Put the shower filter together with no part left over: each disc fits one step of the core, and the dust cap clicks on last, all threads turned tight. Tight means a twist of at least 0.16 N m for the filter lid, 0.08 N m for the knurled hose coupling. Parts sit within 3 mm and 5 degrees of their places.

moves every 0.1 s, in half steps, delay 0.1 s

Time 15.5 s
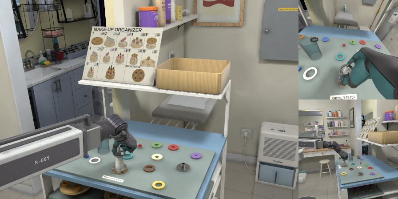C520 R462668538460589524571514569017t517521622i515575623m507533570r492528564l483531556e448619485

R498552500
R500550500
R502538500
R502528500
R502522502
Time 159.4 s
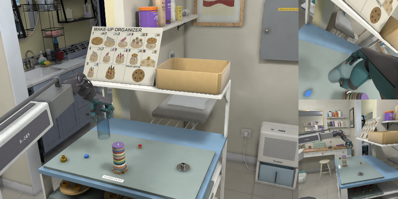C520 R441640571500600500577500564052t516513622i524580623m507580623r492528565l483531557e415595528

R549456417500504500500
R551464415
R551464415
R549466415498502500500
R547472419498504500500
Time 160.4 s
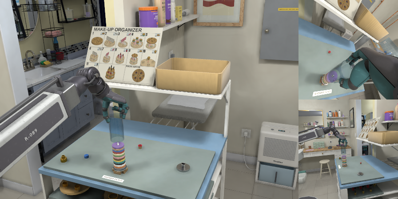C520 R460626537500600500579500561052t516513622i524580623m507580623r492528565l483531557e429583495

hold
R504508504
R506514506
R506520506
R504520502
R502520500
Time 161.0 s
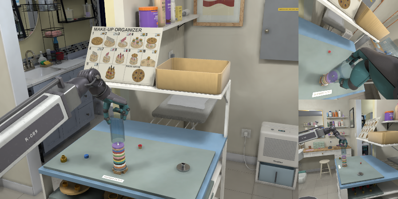C520 R461629537500600500579500561052t516513622i524580623m507580623r492528565l483531557e430585496

R502520500
R502520502
R502518502
R502512502
hold
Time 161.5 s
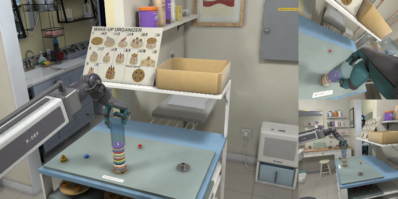C520 R461633537500600500579500561052t516513622i524580623m507580623r492528565l483531557e430589496

R502504500
hold
R502506500
R502524502
R502546502
R502558502
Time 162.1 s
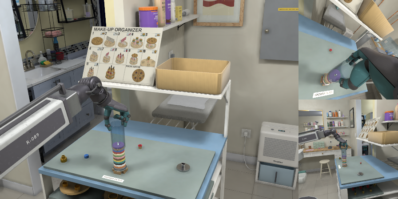C520 R461637537500600500579500561052t516513622i524580623m507580623r492528565l483531557e430591496

R502560500
R502560500
R502560500
R502556502
R502550502
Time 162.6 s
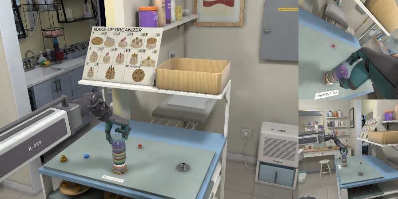C520 R461652537499600500579501561052t516513622i524580623m507580623r492528565l483531557e430603495

R502538500
R502526500
R502518502
R502516502
R502512500
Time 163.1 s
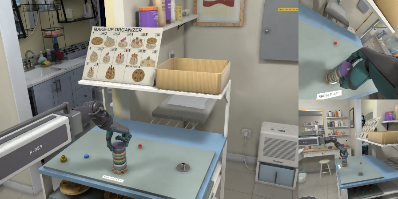C520 R461660537499600500579501561052t516513622i524580623m507580623r492528565l483531557e430610495

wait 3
Rt500508499i499495500m500495499
Rt499500500i499500500m500501500r500499500
Rt500499500i500501500r499500500
Rr500501500
Rt500499500i500501500m500501500r500501500
Rt500499500i500501500r500500499
Rt500495500i500505500m500505500r500499500
Rt499491499i500509499m500509500r500500504l499501504
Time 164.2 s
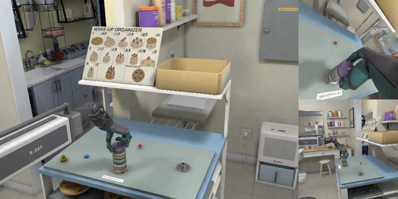C520 R461661537500600500579500561057t516510622i524583623m507582623r492528566l483531557e430611495

Rt499494499i500507499r500500505l499501506
Rt499498500r499502508l499501510
Rr499502507l500501509
Rr499502505l500500506
R502488502r500501502l500500504
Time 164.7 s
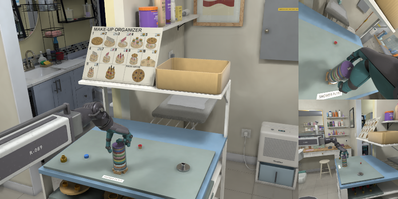C520 R461661537500600500579500561072t515504622i524591622m507591623r491530576l482532568e430611495

R504464502r500501502
R518446501
R544438499
R570458500500502500500
R588496501
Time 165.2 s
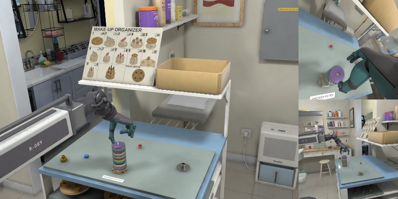C520 R467648537500600500579500561072t515504622i524591622m507591623r491531578l482532570e433602496

R596528500
R598544500
R596548500
R594548500
R594550498
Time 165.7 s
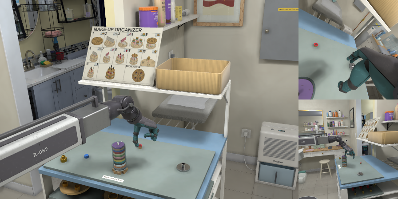C520 R493656538499600500579501561072t515504622i524591622m507591623r491531578l482532570e455606498

R594550498
R594550500
R592550501500502498500
R590552501
R586552501
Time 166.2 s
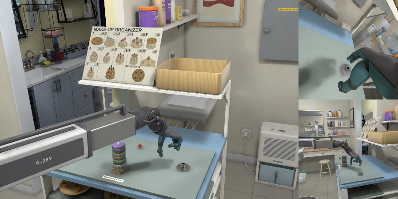C520 R518669537499600500580501560072t515504622i524591622m507591623r491531578l482532570e478617500

R570550500
R546542499
R524530501
R508516500
hold
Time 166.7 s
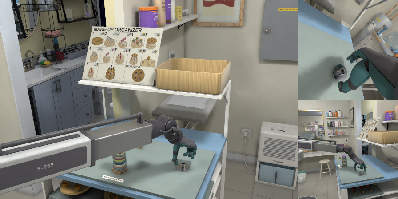C520 R531679538500600500580500560072t515504622i524591622m507591623r491531578l482532570e493627501

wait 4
R500502502
hold
hold
hold
R498514500t500503500i500492501m500497500
R496526500t500507500i500488501m500493500
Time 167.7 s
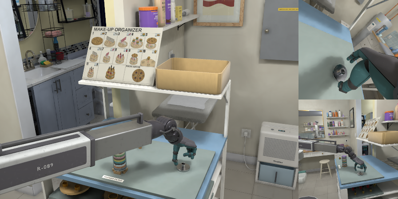C520 R531679538500600500580500560072t515504622i524591622m507591623r491531578l482532570e492627501

R498530502t500510500i500486501m500490500
R500526502t500510500i500489500m500489500
R500516500t500508500i500492500m500489500
Rt500506500m500494500
Rt500506500m500495500
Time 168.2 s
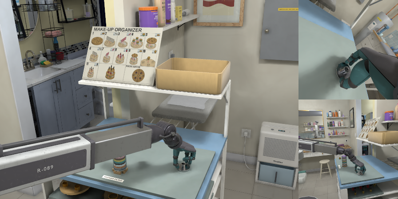C520 R531685538500600500580500560045t515515622i524574623m507577623r491531578l482532570e492632502

Rt500500499m500498500
Rt500500499i499497499m500495499r500500498l501500499
Rt500501500i500499500m500498500r500500499l500501500
Rt500504500i500497500m500496500
Rt500505500i500496500m500495500
Rt500505500i500493500m500495500
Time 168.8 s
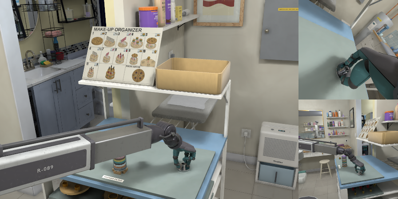C520 R530685538500600500580500560034t515521622i524570623m507571623r491531578l482532570e492632501

Rt500505500i500494500m500495500
Rt500504500i500494499m500495500l501500501
Rt500504500i500494499m500495500
Rt500505500m500495500
Rt500505500i500498500m500495500
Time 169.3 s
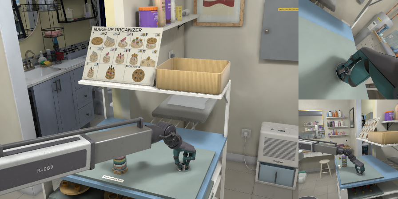C520 R531685538500600500580500560019t515527622i524561622m506562623r491531578l482532570e492632501

Rt499500500i500503501m500495500
Rt500505499i499497500m500498499
Rt501512496i499494499m499495497r500499496l501499497
Rt501514495i499493498m499495497l502499496
R502502502t501512496i499495499r500499496
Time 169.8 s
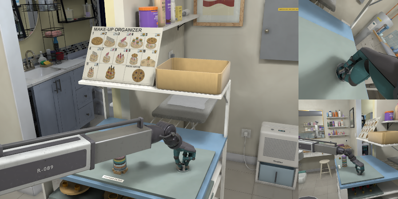C520 R530685538500600500580500560014t515530622i524559622m506559623r492531576l482532569e492632501

R502498502t501512496i499494498m500494497r500499496l502499496
R500494500r500499496l501499496
R500492500r500499496l501499496
R500490500r500499496l501500496
R500486500r500499496l501500497
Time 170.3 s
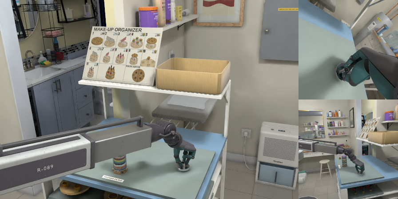C520 R531683538500600500580500560013t515530622i524559622m506559622r492529571l483530562e492630501

R482478501r500499496l501500497
R456470501r500499496l500500498
R430460500
R414450501r500500497l500501499
R406446502t502512496r500500497l500501499
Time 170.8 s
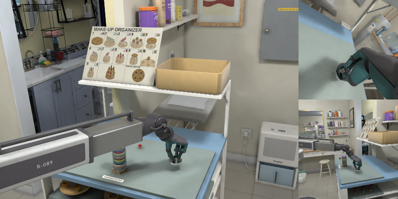C520 R520674538500600500580500560013t515530622i524559622m506559622r492528567l483530558e484624501

R404446502t502514495i498492498m500493497
R404448500500498502500t502516495r500501498
R404446502t502517494i498490497m499492496
R404446502r500501498
R404446502
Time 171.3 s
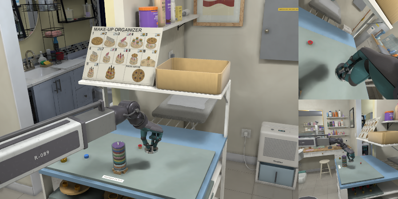C520 R494658537500600500580499560013t515531622i524559622m506558622r492529564l483531557e460611498

R404446502m500493497
R406448502
R406452502
R410460501
R434490502
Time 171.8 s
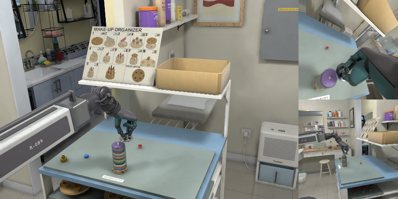C520 R468644537500600500580499561013t515531622i524559622m506558622r492529564l483531557e437599496

R464524502
R488530503
R498516502
R502506502500498500500
hold
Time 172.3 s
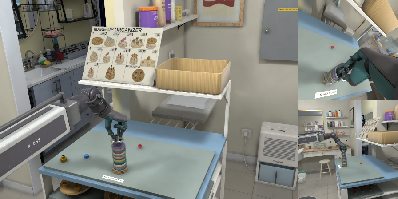C520 R460646537500600500579500561013t515531622i524559622m506558622r492529564l483531557e429600495

hold
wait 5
R506508502
R508512504
R508512504
R504512502
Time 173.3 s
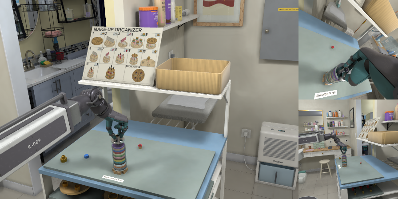C520 R461647537500600500579500561013t515531622i524559622m506558622r492529564l483531557e430601495

R502514502
R502512500
R502508500
hold
hold
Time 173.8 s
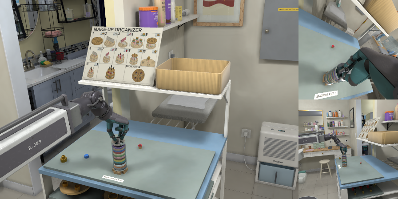C520 R461650537500600500579500561013t515531622i524559622m506558622r492529564l483531557e430602495

R502508502
R502514502
hold
hold
hold
R504506500500540500500
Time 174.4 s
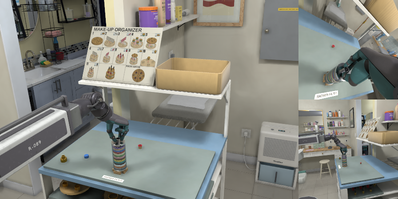C520 R461651537500600500579500561012t515531622i524559622m506558622r492529564l483531557e430603495

R504506498500578500500
R502506500500594500500
R502506500500596500500
R502506498498594500500
R502506498498596500500
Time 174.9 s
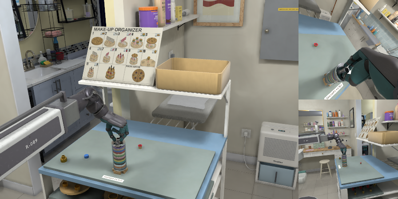C520 R461651537500600501600500504012t514531622i524558622m506558622r492529564l483531557e424603509

R500506498498596500500
R500506498498596500500
R498504498498594500500
R500504500498588500500
R502504500498556500500
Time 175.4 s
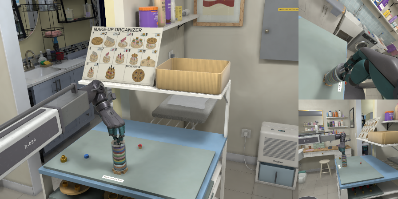C520 R461651536500600501567501426012t514531622i524558622m506558622r492529564l483531557e430603530

R502504500498522502500
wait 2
Rt503513495i498493498m500495498
Rt501505499i499498500m500498500r500500499
Rt500499500i500501500m500501500r500500501
Rr499500500
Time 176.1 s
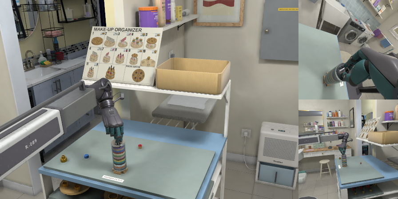C520 R461651536500600500547500412014t514530622i523559622m506559623r493529564l483531557e435603536

Ri500501500r500500499
Rt501500500i500501500m500501500r500500499
Rt500498500i501505500m500503500
Rt501494500i501511501m500509500r500500503l500500504
Rt501490499i500513500m500513500r499501506l500500505
Rt501489499i500513500m500514500l500501509
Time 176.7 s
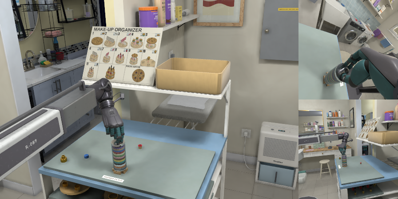C520 R461651536500600500547500412027t514524622i525567623m506566622r493529566l483531559e435603536

Rt500490500i499512500m500513500l500500505
Rt500490501i500512500m500512500r500501503l500500506
Rt500490501i500510500m500512500r500501503l500500505
Rt500492500i500509499m500510500r500501503
Ri500505500r499501503
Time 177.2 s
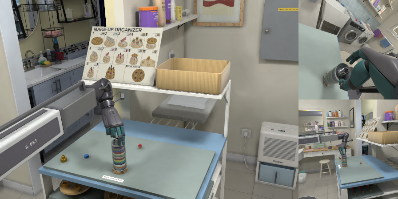C520 R461651536500600500547500412062t515508622i524586623m506586623r492531574l482531567e435603536

Rr499500502l501501502
R502504500r500500502
R502508502r500500502l500501502
R502512502
R502512502
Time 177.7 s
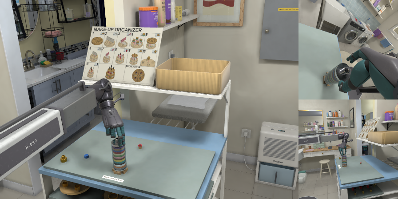C520 R461652536500600500547500412069t515505622i524590623m506590623r491531578l482532570e435603536

R500512502
R500514504
R502514504
hold
hold
